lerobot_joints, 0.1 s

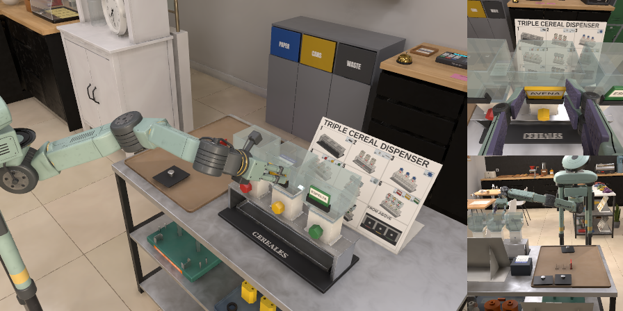R joints 34 109 88 60 134 99 -84, 694 -581 298, 85 -3 -52, -2 -100 3, 59. Torso joints 612. Base. Camera 27 -1121 892, 58 61 -54, 72 -69 0
{"j1.pos": 34.2, "j2.pos": 109.0, "j3.pos": 87.9, "j4.pos": 59.9, "j5.pos": 133.9, "j6.pos": 98.9, "j7.pos": -84.5, "grip.pos": 49, "t1.pos": 611.6, "forward.pos": 0.0, "left.pos": 0.0, "turn_left.pos": 0.0}

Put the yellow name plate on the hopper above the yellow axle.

{"j1.pos": 34.9, "j2.pos": 109.0, "j3.pos": 88.5, "j4.pos": 59.0, "j5.pos": 133.9, "j6.pos": 99.2, "j7.pos": -83.5, "grip.pos": 42, "t1.pos": 611.6, "forward.pos": 0.0, "left.pos": 0.0, "turn_left.pos": 0.0}
